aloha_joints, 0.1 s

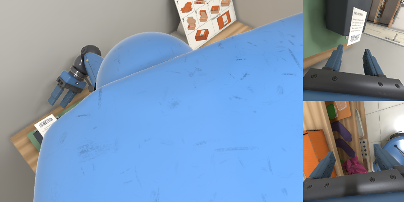R joints -5 -24 133 -2 -84 -115, 372 -199 82, 42 0 -91, -79 -50 -37, 94. L joints 11 40 49 -53 -104 12, 553 487 134, -41 71 -57, -29 50 82, 50. Torso joints 720. Base. Camera -120 257 890, 62 -12 -78, -21 -98 -1
[0.199, 0.691, 0.855, -0.928, -1.822, 0.215, 0.53, -0.086, -0.422, 2.319, -0.038, -1.463, -2.010, 1.00, 0.720, 0.000, 0.000, 0.000]

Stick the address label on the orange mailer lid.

[0.199, 0.691, 0.850, -0.927, -1.821, 0.219, 0.53, -0.085, -0.422, 2.314, -0.037, -1.458, -2.011, 1.00, 0.721, 0.000, 0.000, 0.000]
